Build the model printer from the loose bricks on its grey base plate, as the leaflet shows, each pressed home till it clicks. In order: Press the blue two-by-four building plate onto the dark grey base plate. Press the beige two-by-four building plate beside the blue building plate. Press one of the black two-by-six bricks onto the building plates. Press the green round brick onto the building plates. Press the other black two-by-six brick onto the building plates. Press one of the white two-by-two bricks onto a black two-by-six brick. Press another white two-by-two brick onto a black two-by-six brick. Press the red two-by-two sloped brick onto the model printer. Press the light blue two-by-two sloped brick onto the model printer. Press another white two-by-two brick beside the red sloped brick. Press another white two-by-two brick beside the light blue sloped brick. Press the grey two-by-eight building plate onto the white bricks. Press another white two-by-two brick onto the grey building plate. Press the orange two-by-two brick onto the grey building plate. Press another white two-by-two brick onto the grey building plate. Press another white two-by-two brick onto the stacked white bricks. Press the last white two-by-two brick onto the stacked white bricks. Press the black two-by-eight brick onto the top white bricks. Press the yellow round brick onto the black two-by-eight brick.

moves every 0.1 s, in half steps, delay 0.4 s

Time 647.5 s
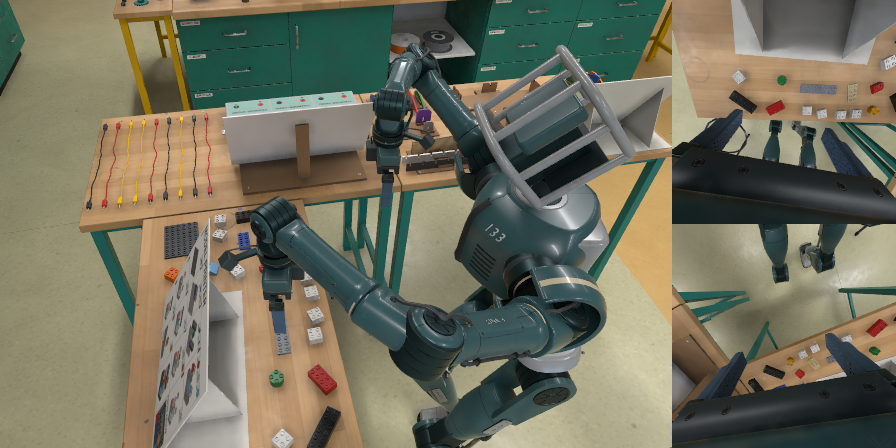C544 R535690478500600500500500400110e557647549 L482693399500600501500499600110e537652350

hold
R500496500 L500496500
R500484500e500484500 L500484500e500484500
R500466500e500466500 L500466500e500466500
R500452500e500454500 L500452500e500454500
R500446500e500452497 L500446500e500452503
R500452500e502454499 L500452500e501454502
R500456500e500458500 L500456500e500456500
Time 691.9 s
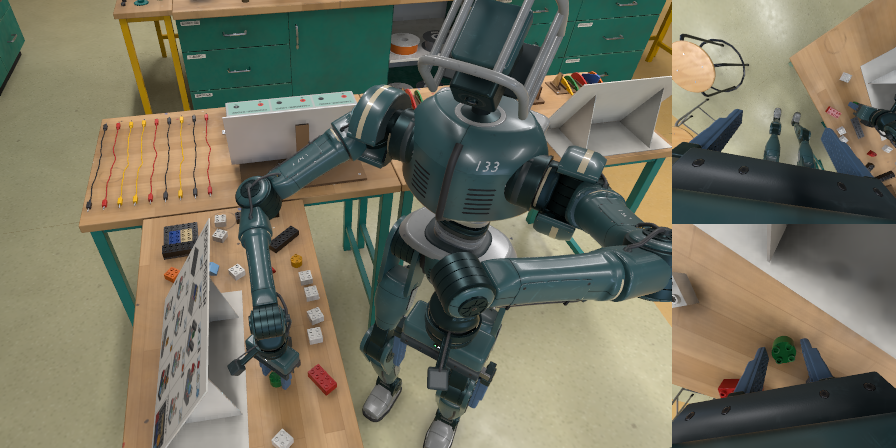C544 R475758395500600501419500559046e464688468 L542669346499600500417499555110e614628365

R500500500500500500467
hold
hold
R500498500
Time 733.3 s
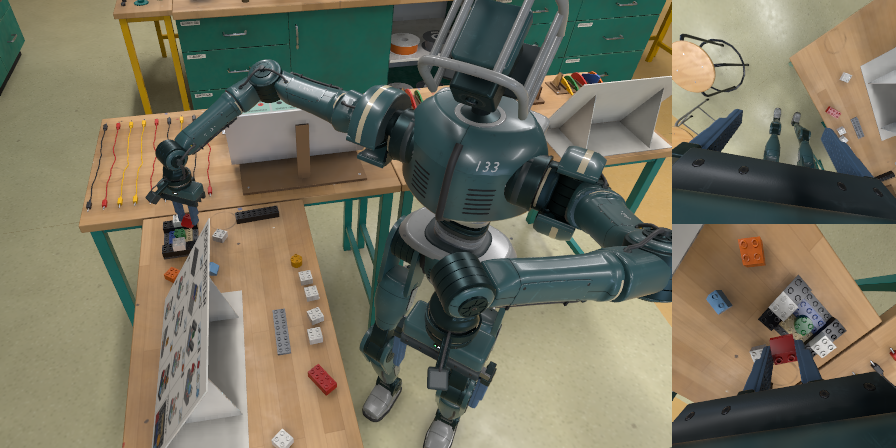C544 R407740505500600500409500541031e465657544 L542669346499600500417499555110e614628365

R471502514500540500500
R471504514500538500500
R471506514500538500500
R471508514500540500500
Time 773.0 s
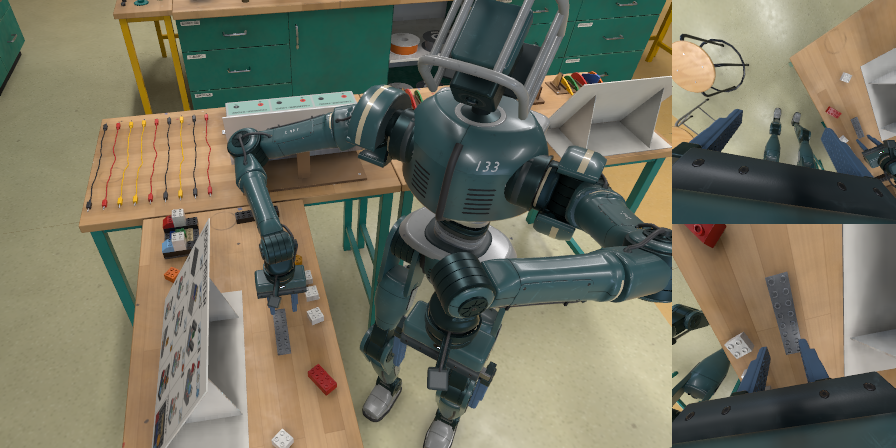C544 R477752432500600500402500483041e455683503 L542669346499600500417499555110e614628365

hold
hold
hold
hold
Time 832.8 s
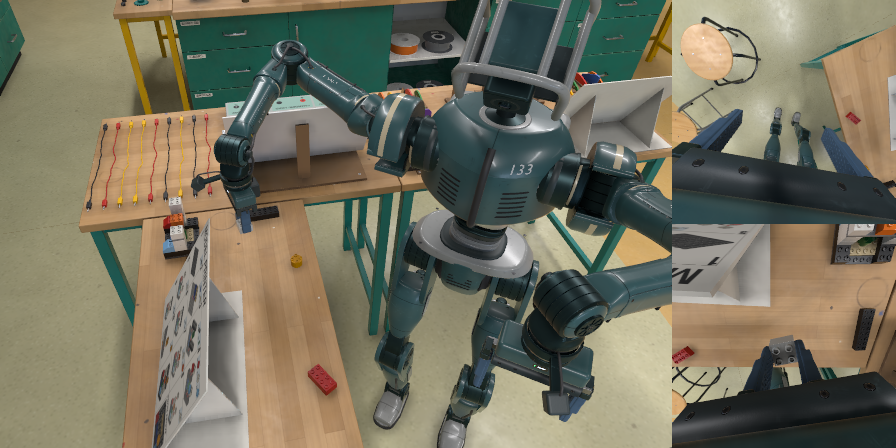C544 R451713472500600499459501591031e481641540 L572669339499600500410499543110e640628368

R403540540501512502500
R402548529501510502500
R408554517501510502500
R418556504498510501500
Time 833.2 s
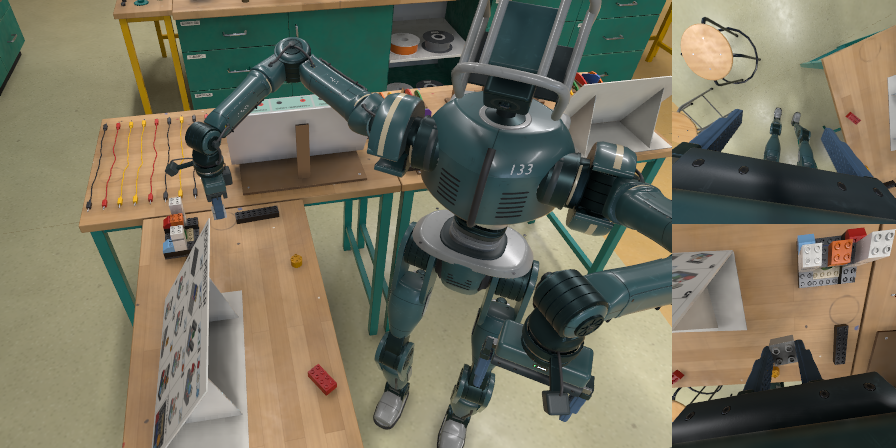C544 R433717487501600499466501594031e481641541 L572669339499600500410499543110e640628368

R435548496498508501500
R458536494501506502500
R478522494
hold
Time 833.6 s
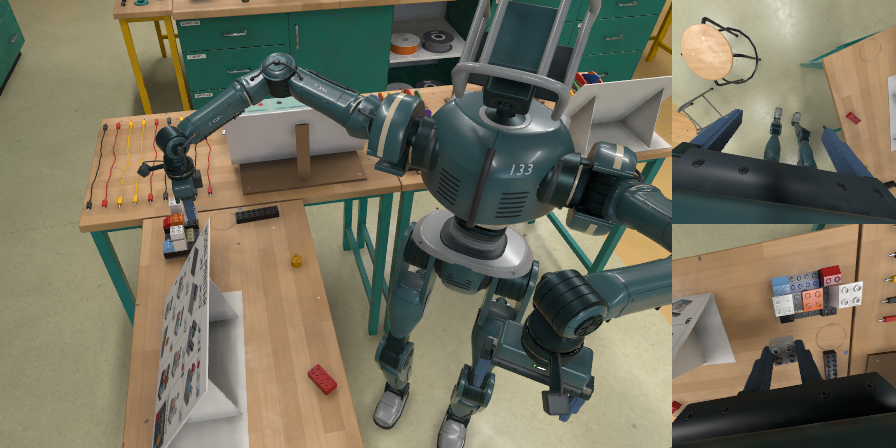C544 R410728494501600500475501597031e471651529 L572669339499600500410499543110e640628368

hold
hold
hold
R500504497
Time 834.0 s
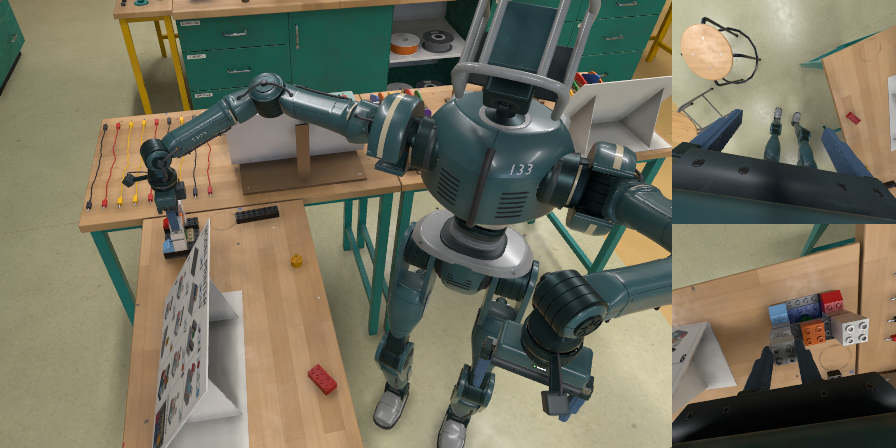C544 R402734494500600500478500598031e467655524 L572669339499600500410499543110e640628368

R502506496
R500508497
R499506498
R498504501
R497502502
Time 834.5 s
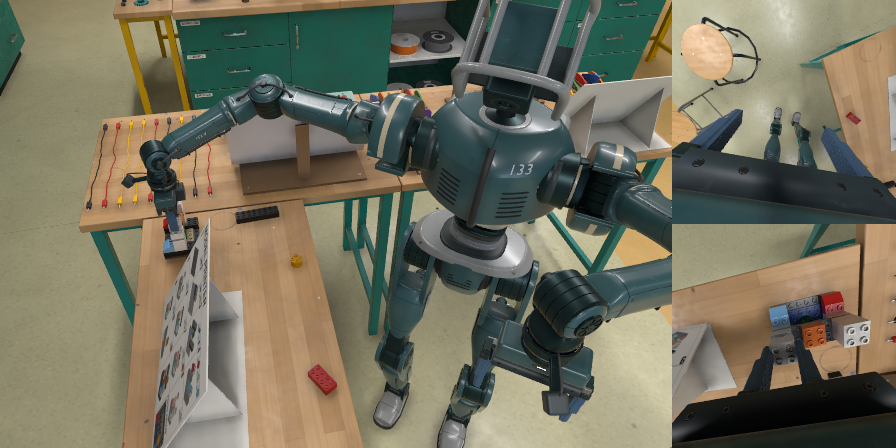C544 R402734494500600500478500598031e467656524 L572669339499600500410499543110e640628368

R497500500
R499502496
R502508496
R502516499
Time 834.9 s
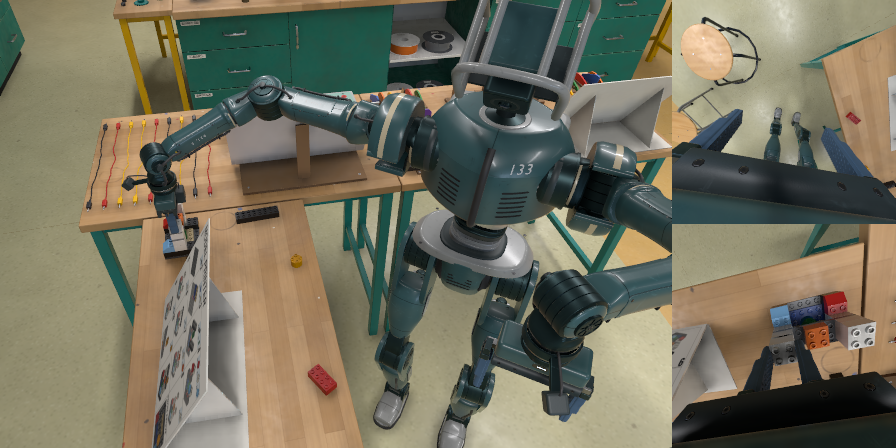C544 R402736493500600500478500598031e467656523 L572669339499600500410499543110e640628368

R501522502
R501526502500498497500
R501524502
R503522500
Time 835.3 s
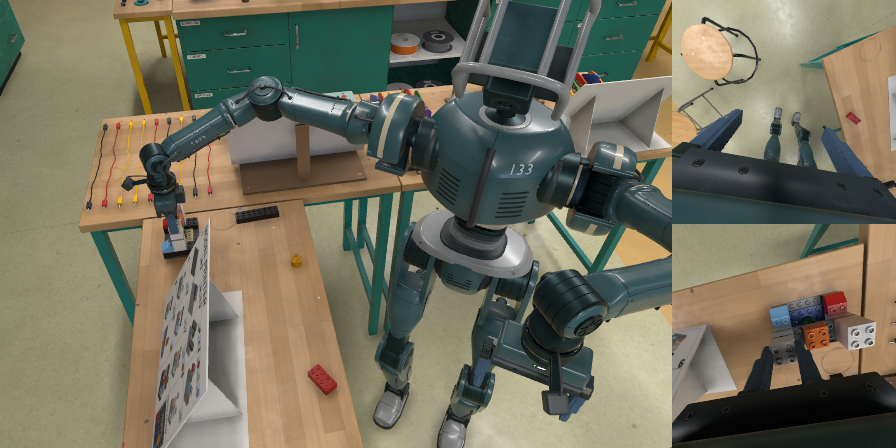C544 R402736493499600500478500598031e467657523 L572669339499600500410499543110e640628368

R503512500
R503502500
R503498500
hold
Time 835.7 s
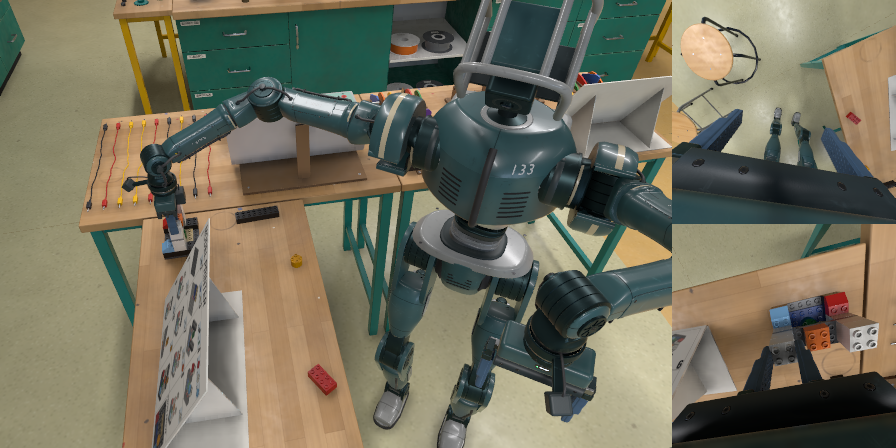C544 R402737493499600499478500598031e467657522 L572669339499600500410499543110e640628368

hold
hold
R498500501500500500510
hold
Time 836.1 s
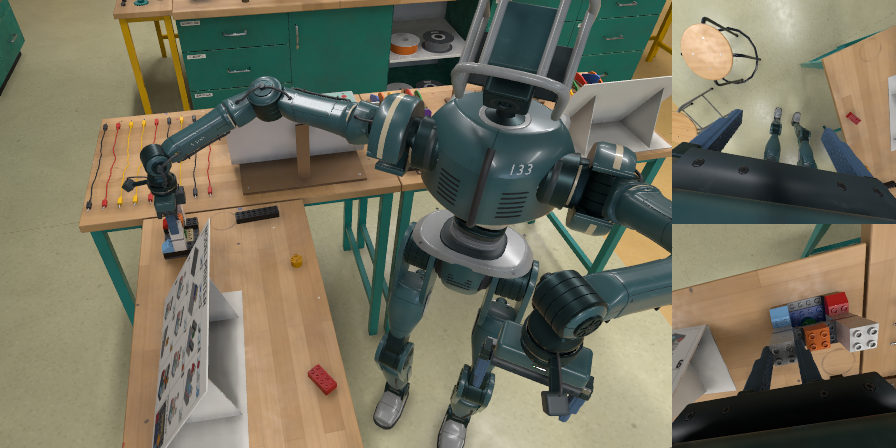C544 R402737493500600500477500597031e467657523 L572669339499600500410499543110e640628368

R500500500
hold
R500496500
R500482500
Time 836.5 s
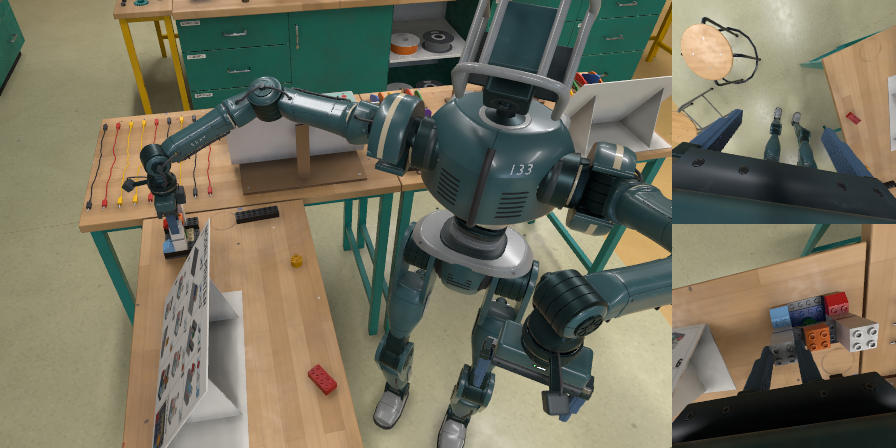C544 R402737493500600500477500597039e467657523 L572669339499600500410499543110e640628368

R505468504
R530464523
R557472543e538454561
R576492558501500502500
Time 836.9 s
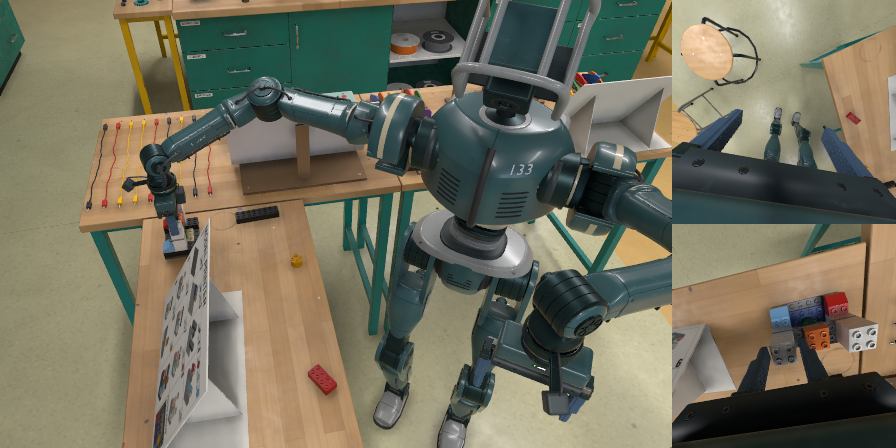C544 R402736493500600500477500597041e467657523 L572669339499600500410499543110e640628368

R583512561
R584528562502498499500
R581534562
R581538562e546472538
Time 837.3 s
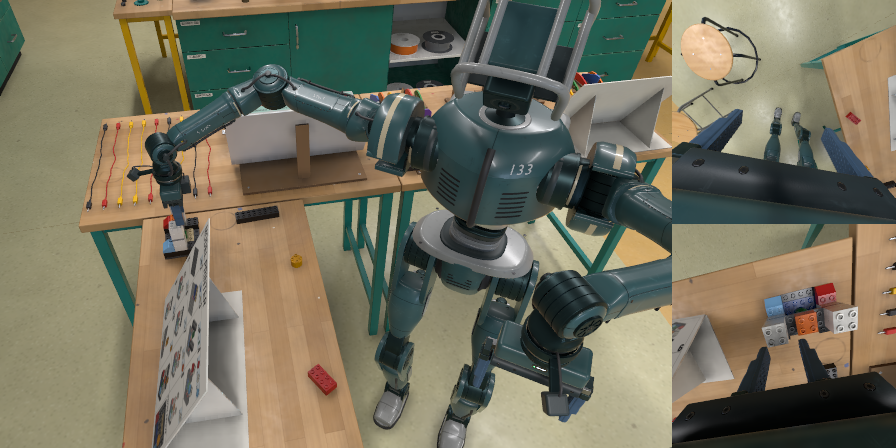C544 R410730499500600500477500597041e474648534 L572669339499600500410499543110e640628368

R580540560
R577544557500498500500
R575548557
R567548553
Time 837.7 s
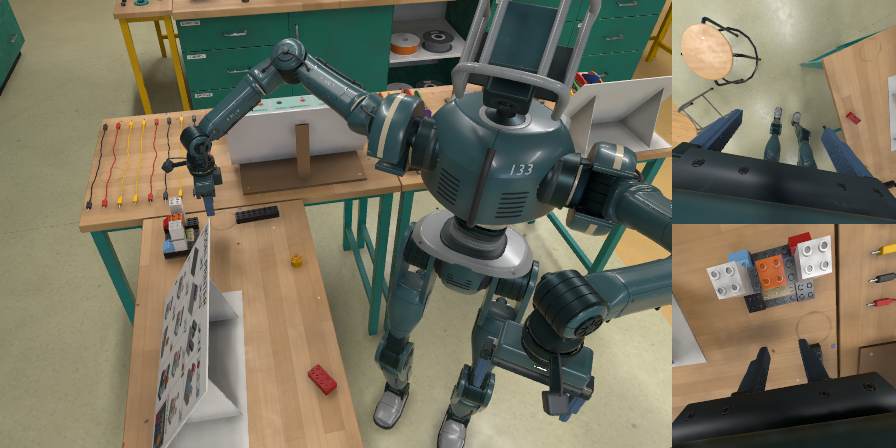C544 R425735510500600500476500597041e482640541 L572669339499600500410499543110e640628368

R555544544
R536536528e510506510
R521524514
R510512507
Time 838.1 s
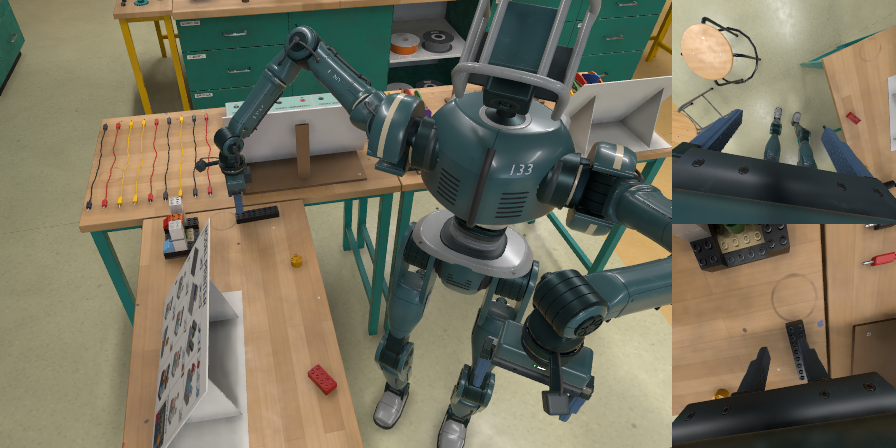C544 R442744523500600500476500597041e490636547 L572669339499600500410499543110e640628368

hold
hold
hold
R497510500500498500500
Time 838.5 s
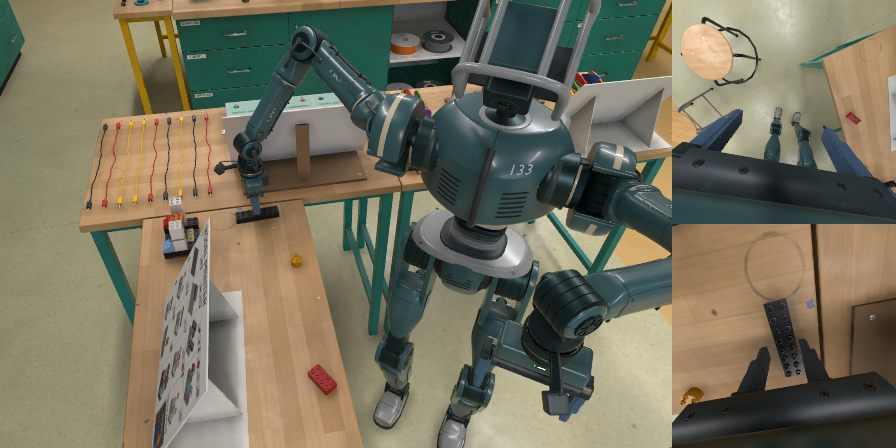C544 R451751529500600500476500597041e492636549 L572669339499600500410499543110e640628368

R494520499500496500500
R496520498
R500512500
hold
R500502500
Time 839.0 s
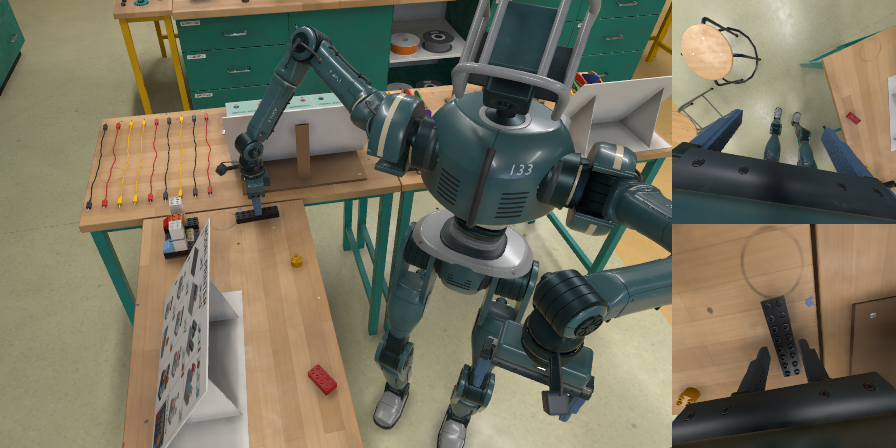C544 R451752530500600500475500597041e492637549 L572669339499600500410499543110e640628368

R500500500500500500460
R498500501
hold
hold
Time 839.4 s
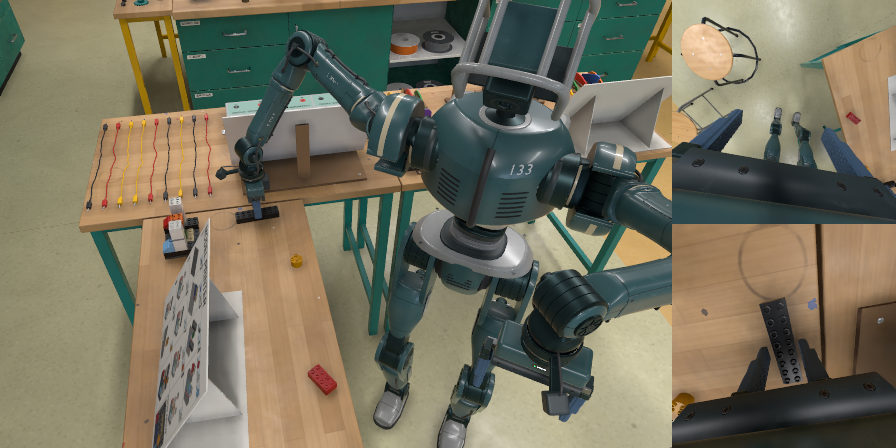C544 R451755530500600500474500597041e490638548 L572669339499600500410499543110e640628368

hold
hold
R499498498
R498484497500494500500
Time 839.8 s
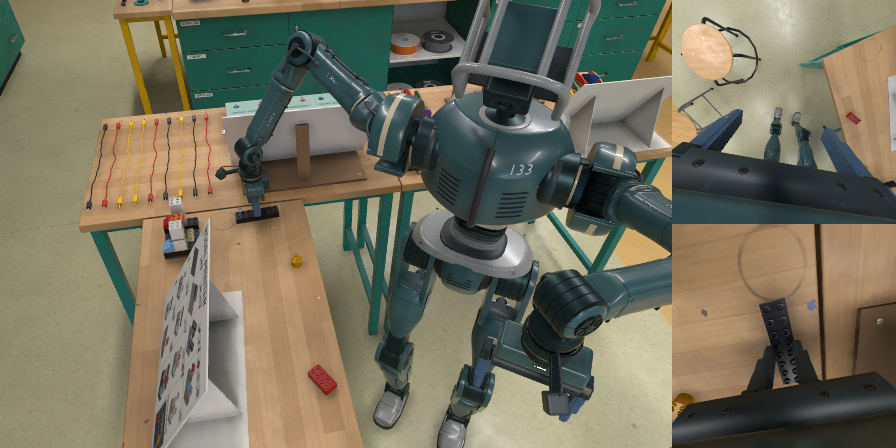C544 R451755530500600500474500597025e490638548 L572669339499600500410499543110e640628368

R494468495500486500500
R485456494500474500500
R476450488498466501500
R468450484500462500500
R464452482500460500500
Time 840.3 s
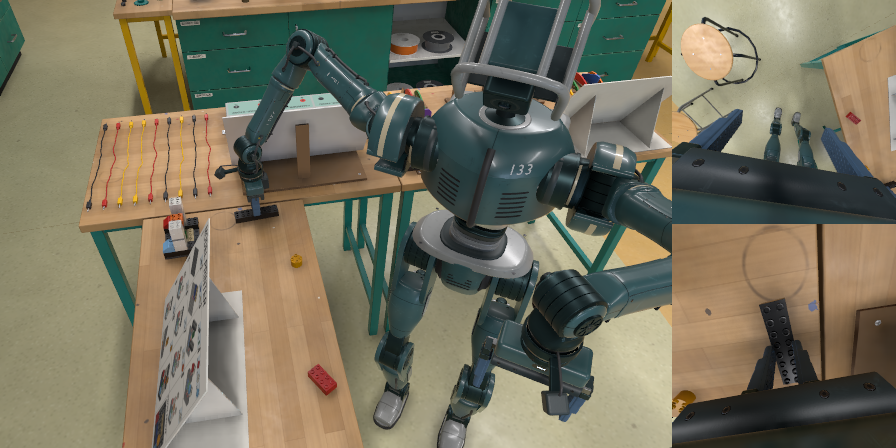C544 R450753529500600500471500596025e490638548 L572669339499600500410499543110e640628368

R461456481500460500500e500508503
R460458480500462500500
R457460479500462500500
R456462478499462498500
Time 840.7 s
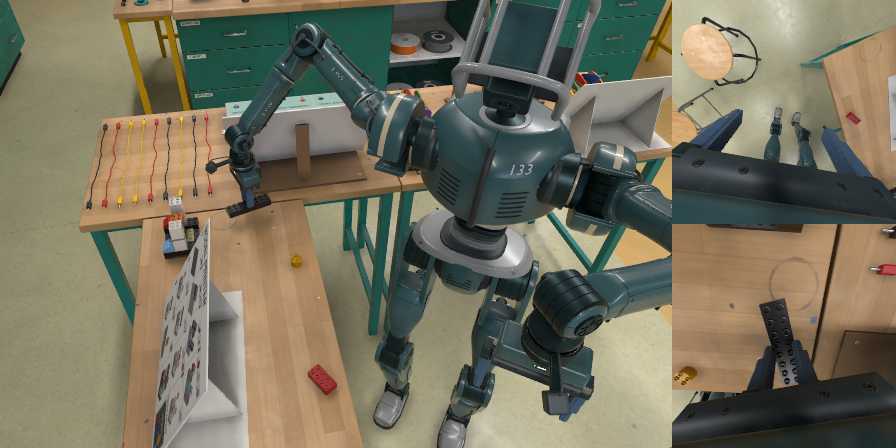C544 R444742526500600500445500584025e494635549 L572669339499600500410499543110e640628368

R455466476499462498500
R453468477500462500500
R452470476498462501500
R452472476498462501500
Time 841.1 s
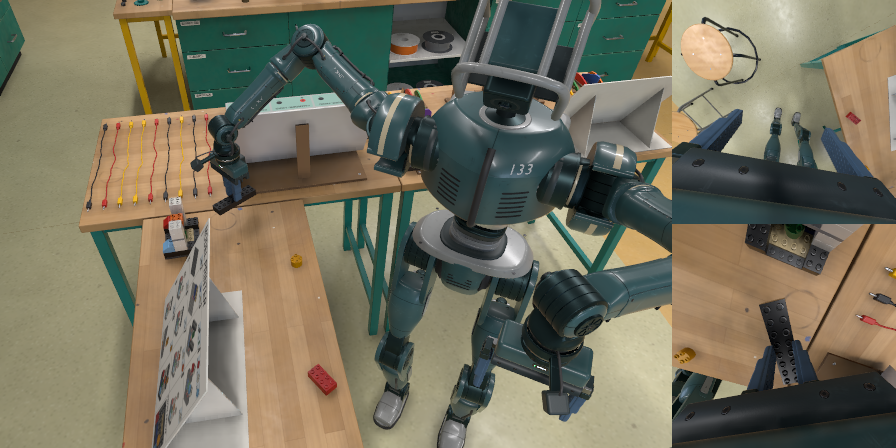C544 R435733522500600500424500565025e492637549 L572669339499600500410499543110e640628368

R449474475500462500500
R448476474501460502500
R448480474500460500500
R448484474500462500500
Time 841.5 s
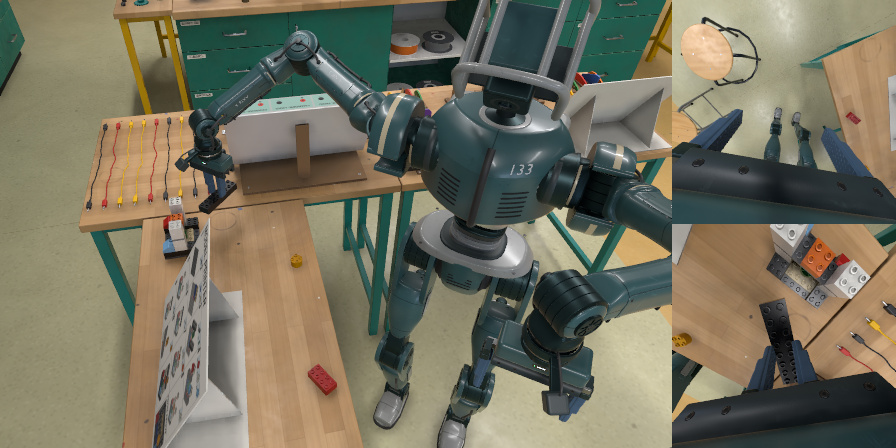C544 R425727517500600499409500541025e487640546 L572669339499600500410499543110e640628368

R445490473498462501500
R445496473498462501500
R448506474500462500500
R452516476501464502500
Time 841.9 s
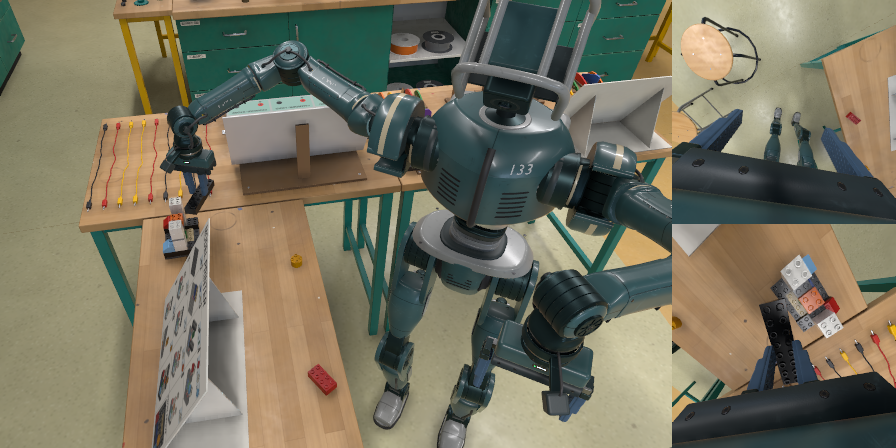C544 R415723512501600500401501517025e481643542 L572669339499600500410499543110e640628368

R464522482500470503500
R480522490501480502500
R493514498
R497506500500498500500
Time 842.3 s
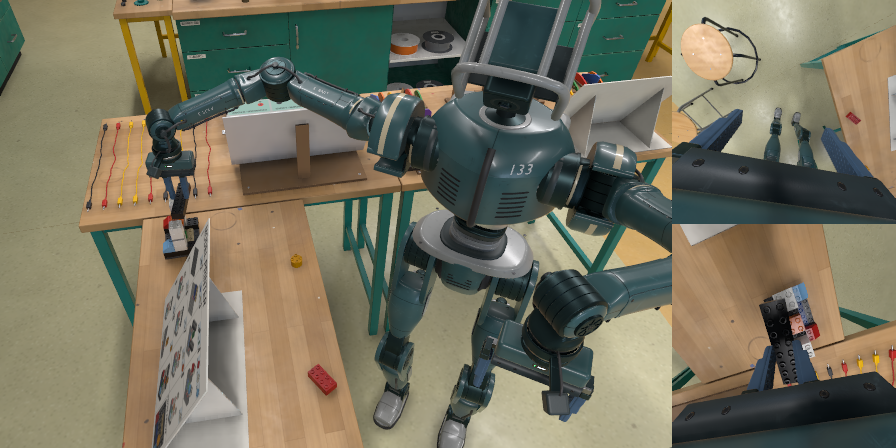C544 R404723507501600500401501489025e473649533 L572669339499600500410499543110e640628368

hold
R500500500
hold
R501502502501500502500
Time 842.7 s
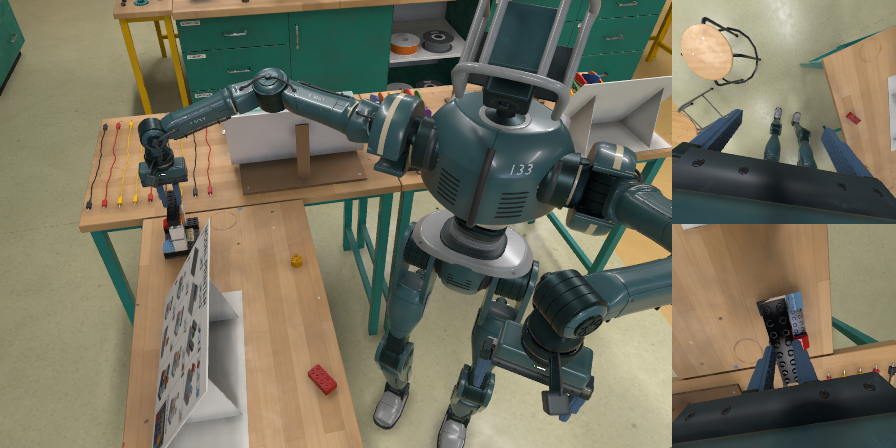C544 R400726505500600500403500477025e469654528 L572669339499600500410499543110e640628368

R501504502
R500504500501500502500
R500504500
R500504497
hold
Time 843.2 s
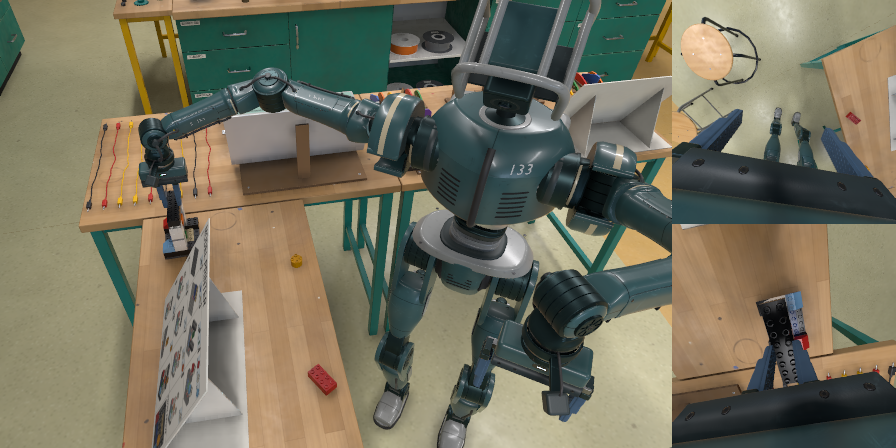C544 R400727505499600500403499477025e470653528 L572669339499600500410499543110e640628368

R502502499
R504504502
R501510502
R498520501
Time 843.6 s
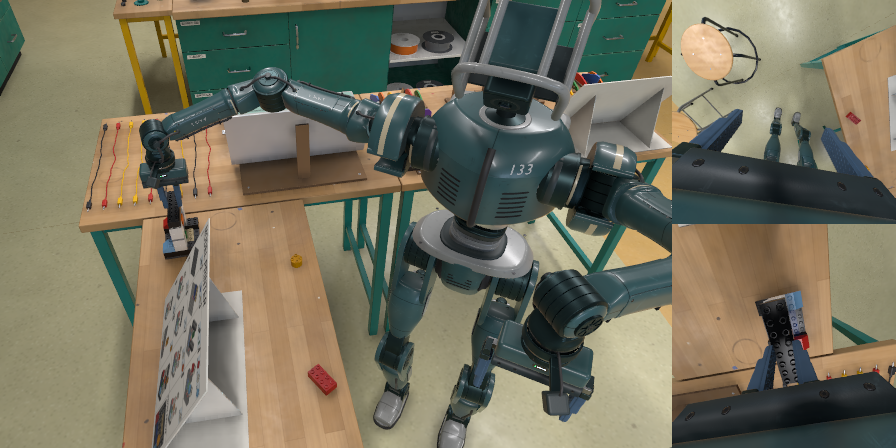C544 R400727505499600501403499477025e470653528 L572669339499600500410499543110e640628368

R497528500
R497534500
R499532498
R499524498
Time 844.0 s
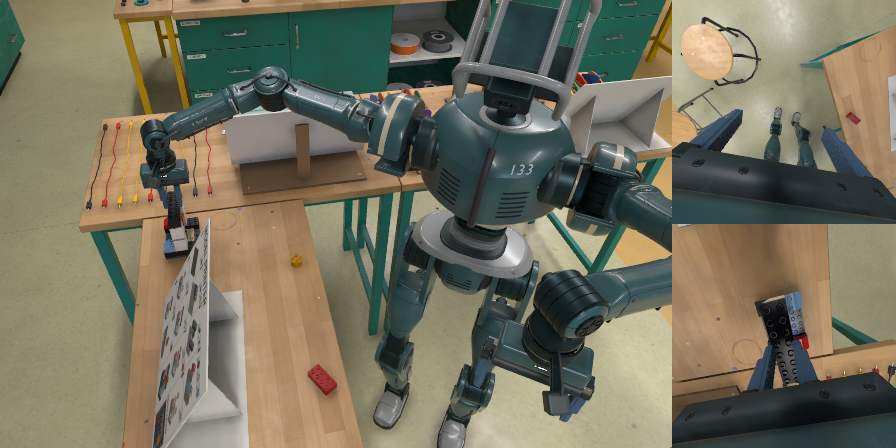C544 R400728505498600500403499477025e470653528 L572669339499600500410499543110e640628368

R499514498
R500502500
R500500500
hold
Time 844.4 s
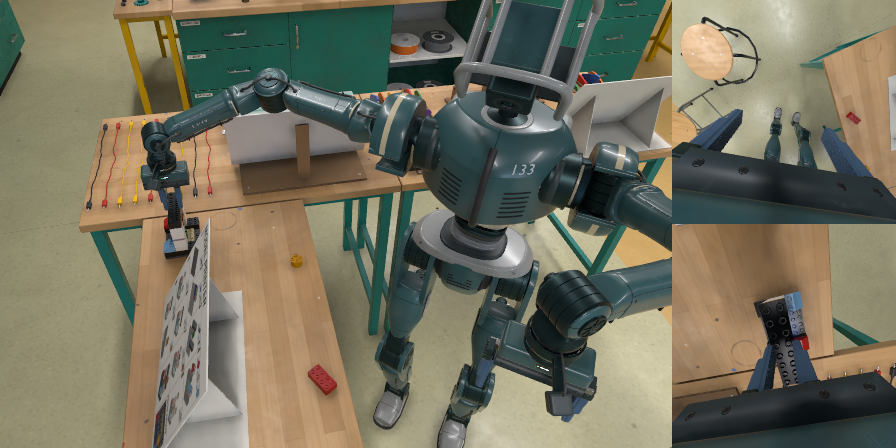C544 R400729505498600500403498477025e469654527 L572669339499600500410499543110e640628368

R500500500
hold
R500500500500500500510
R500500500500500500509
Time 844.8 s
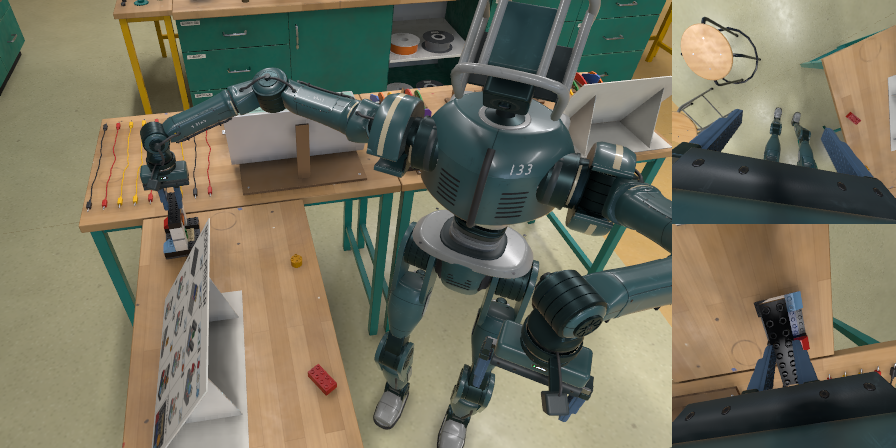C544 R400729505499600500403499477025e469653528 L572669339499600500410499543110e640628368

hold
hold
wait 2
R500498500
R504484499500498500500
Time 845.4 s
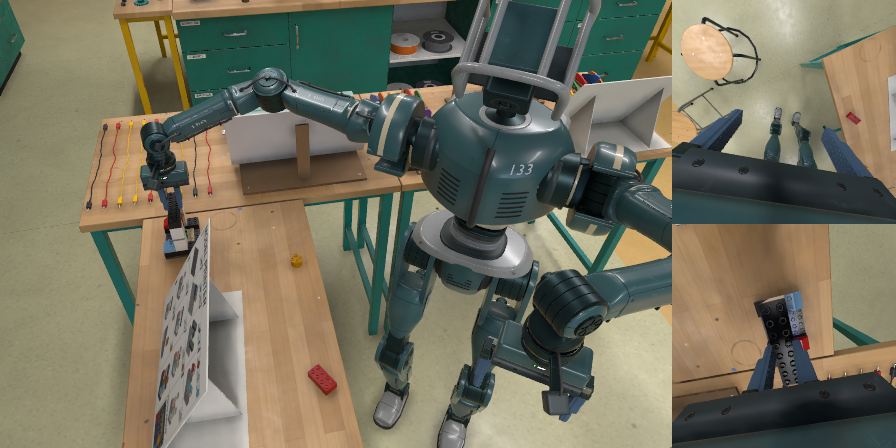C544 R400729505499600500403499477026e469653528 L572669339499600500410499543110e640628368

R515472496500496500500
R546470488500488500500e527478540
R577478480500480500512e541470555
R596494475500476500500e546468555
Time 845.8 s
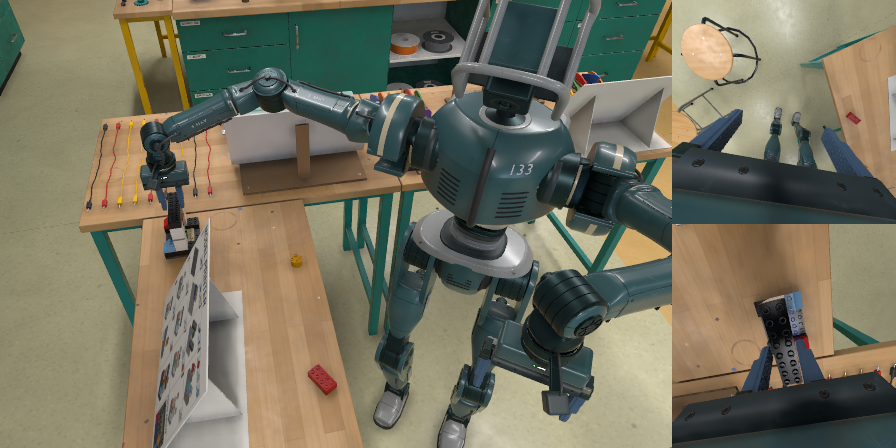C544 R400728505499600501403499477034e469653528 L572669339499600500410499543110e640628368

R602510476502474499500
R602522473502474499500
R602528473502474499500
R601532475499476498500
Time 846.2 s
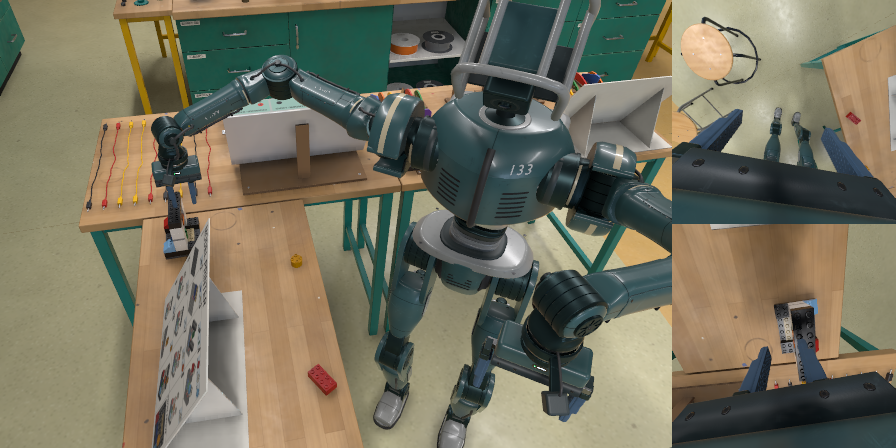C544 R414723501498600500406499465046e477647538 L572669339499600500410499543110e640628368

R598536474499476498500e522490519
R598538474500474497500
R595540474502474499500
R595544477500476500500
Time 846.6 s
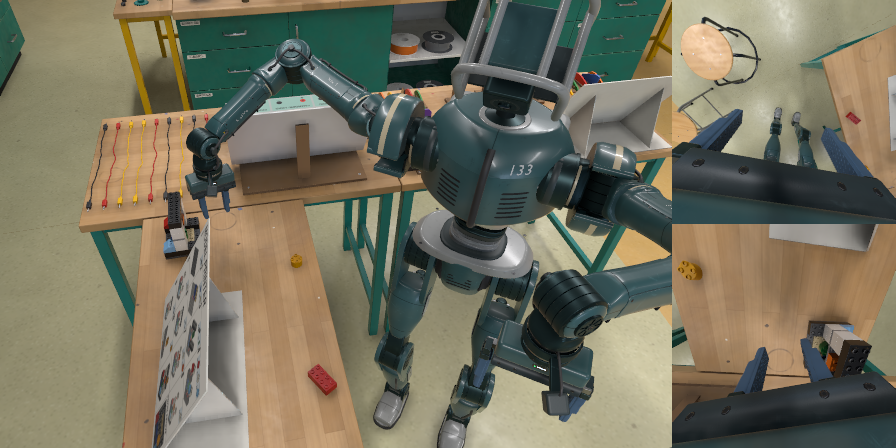C544 R436729496499600500415499448046e484641544 L572669339499600500410499543110e640628368

R595544477500476500500
R594546475499474498500e487508490
R591548475499474498500e478518481
R580548477500478500500e472522479
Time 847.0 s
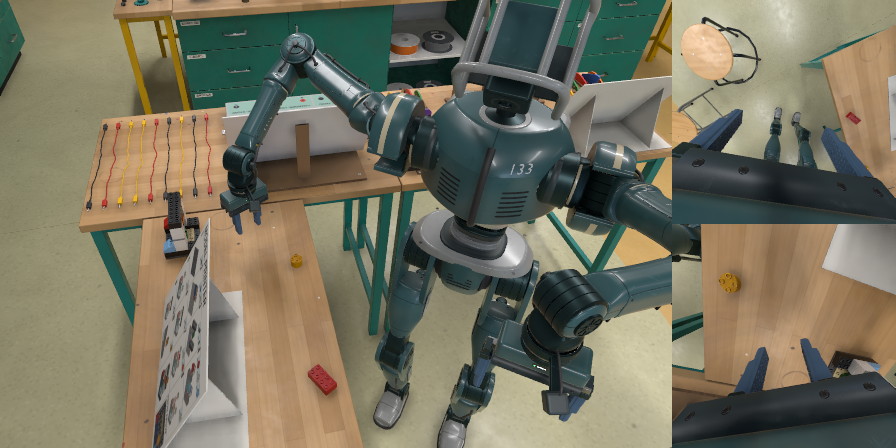C544 R454736491499600501424500435046e486640545 L572669339499600500410499543110e640627368

R567542483502482499500
R546532488500486500500
R528522494500492500500
R513510498500496500500
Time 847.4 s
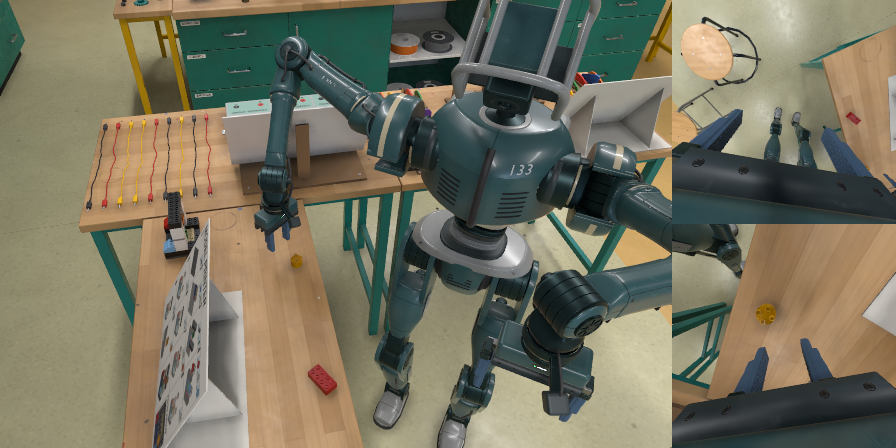C544 R476747485499600500439500421046e482642542 L572669339499600500410499543110e640628368

hold
R500500500
hold
R499502498
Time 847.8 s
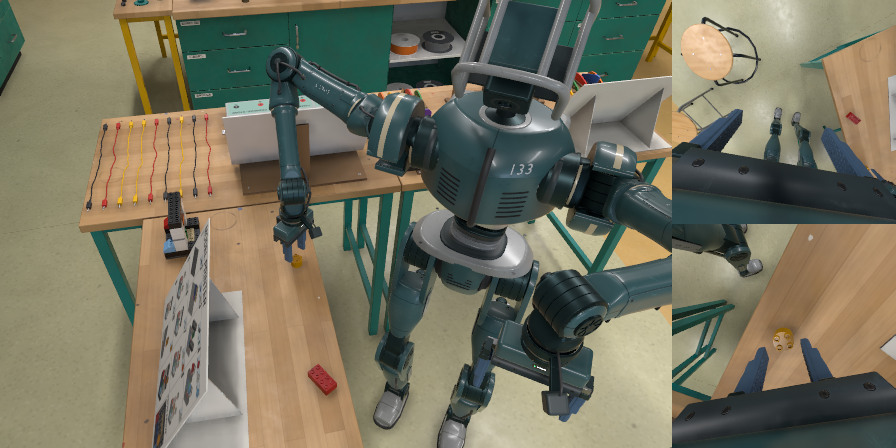C544 R483751483500600500444500417046e478645539 L572669339499600500410499543110e640628368

R499516498500498500500
R500528500
R500530500
R500524500
R500516500
R500508500
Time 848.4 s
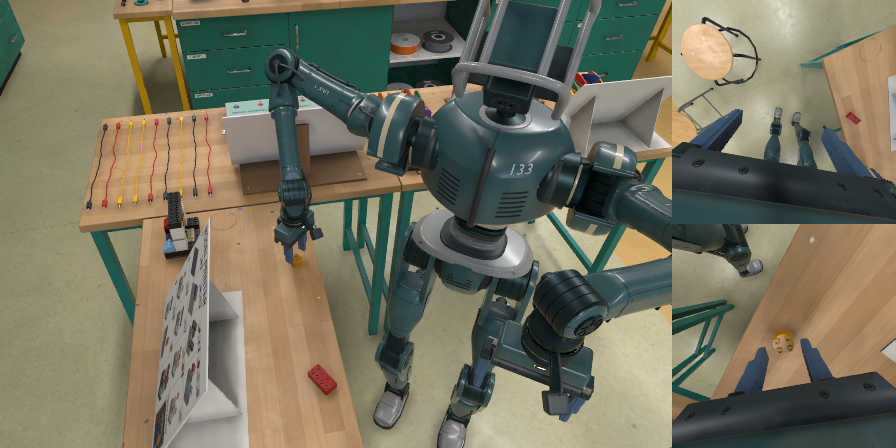C544 R483753483500600500445500416046e477646538 L572669339499600500410499543110e640628368

hold
hold
R500500500500500500460
R500500500500500500460
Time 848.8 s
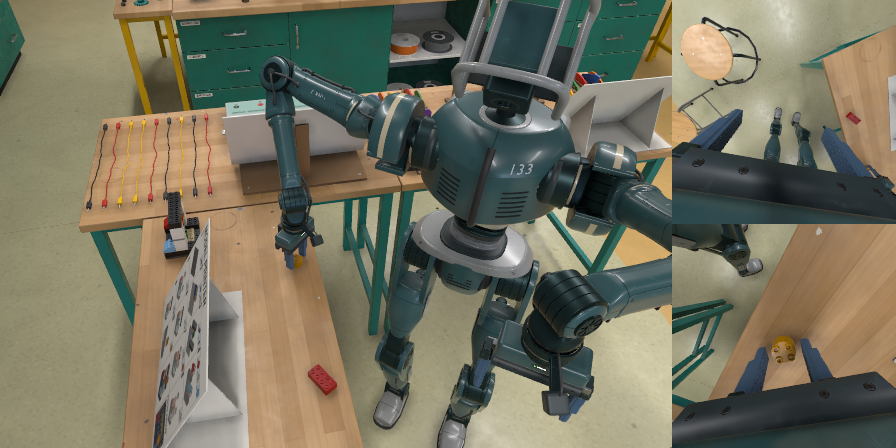C544 R483758483500600500445500416046e475649535 L572669339499600500410499543110e640628368

R500500500500500500460
hold
R500498500
R496484501500502500500
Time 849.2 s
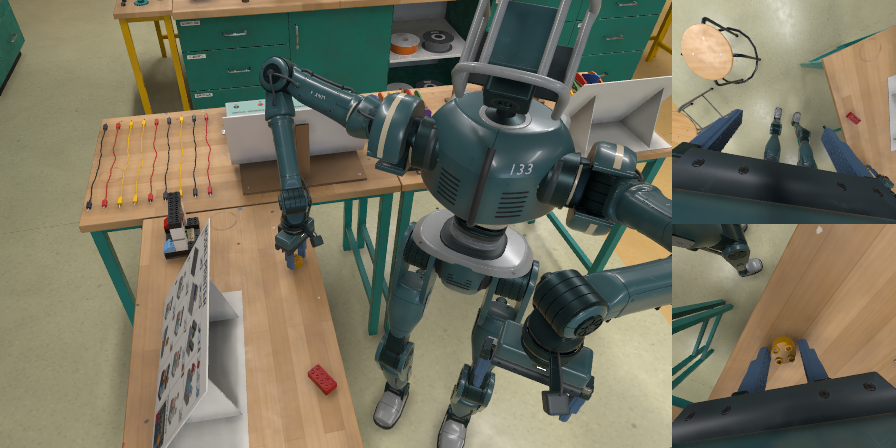C544 R483758483500600500445500416035e474649535 L572669339499600500410499543110e640628368

R487468502500506500500
R465448506500514500500
R443434510499520498500e541468539
R426430515499524498500e543472538
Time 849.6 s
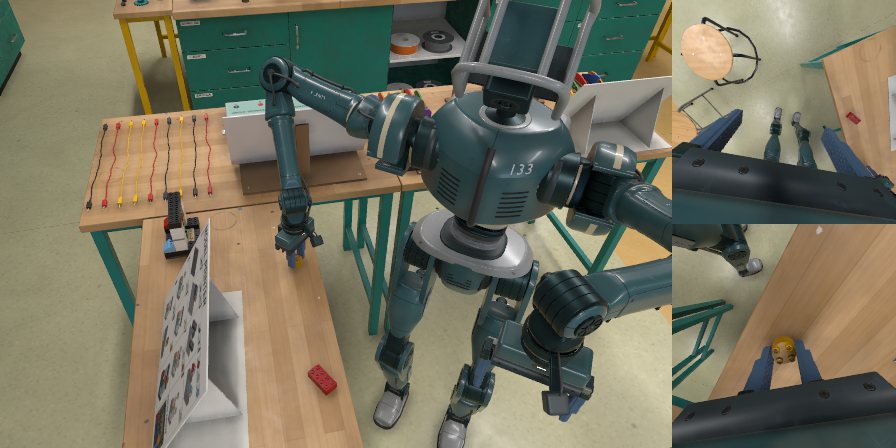C544 R483758483500600500445500416030e475649535 L572669339499600500410499543110e640628368

R418436517499526498500e533482528
R412444516500526500500e519490516
R406450515500526500500e509498508
R405454516500524500500e501506502
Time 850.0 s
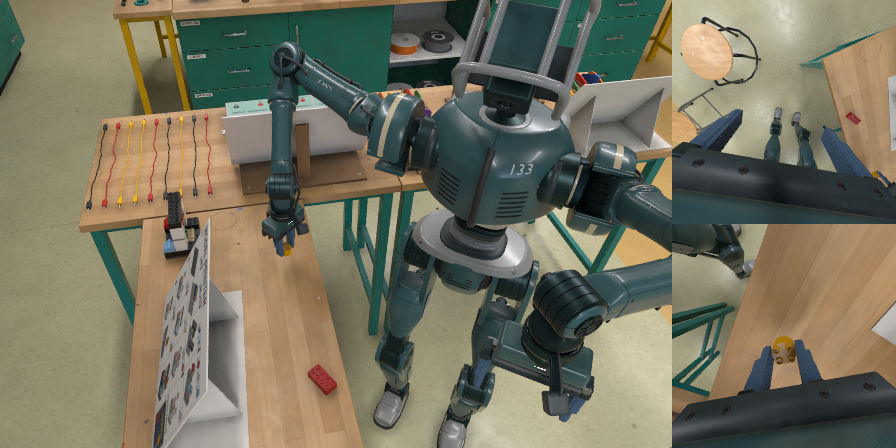C544 R474746485500600500436500423030e480643540 L572669339499600500410499543110e640628368

R405456516500524500500
R403460517500526500500
R400464517500526500500
R400470517500526500500
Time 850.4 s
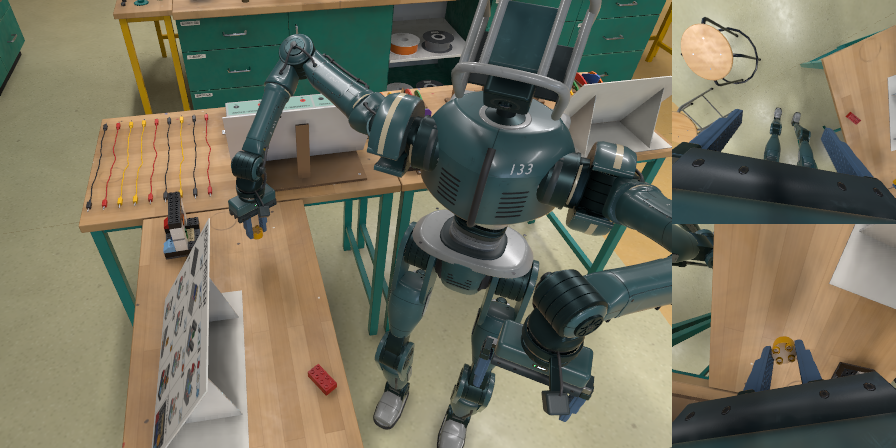C544 R454735488500600500423500436030e485640545 L572669339499600500410499543110e640628368

R400472517500526500500
R399478518500526500500
R399484518500524503500
R408494517500522503500
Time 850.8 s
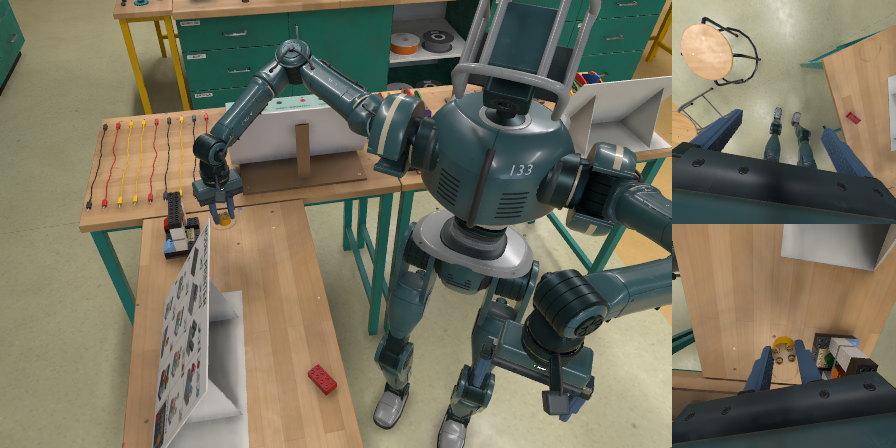C544 R433727492501600500412500452030e483643543 L572669339499600500410499543110e640628368

R421504514501520502500
R446512511501514502500
R469516506501508502500
R488510504
